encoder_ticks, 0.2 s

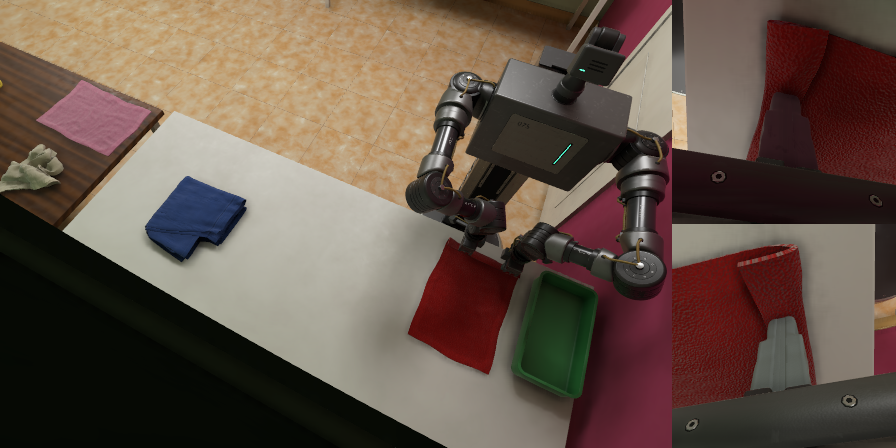R joints 88 0 -117 115 -65 -11 113, 348 -39 21, -4 0 -100, -100 0 4, 0. L joints 90 12 -121 123 -63 -15 107, 354 120 21, -3 0 -100, 100 0 -3, 0. Torso joints 745. Base. Camera 1048 -227 1272, -41 -20 -89, -45 90 1
3052,2046,713,3361,1312,1922,3335,0,3069,2181,667,3450,1337,1878,3270,0,745,0,0,2048

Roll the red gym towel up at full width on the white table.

3051,2058,718,3330,1321,1962,3294,0,3069,2192,673,3418,1345,1922,3231,0,745,0,0,2048
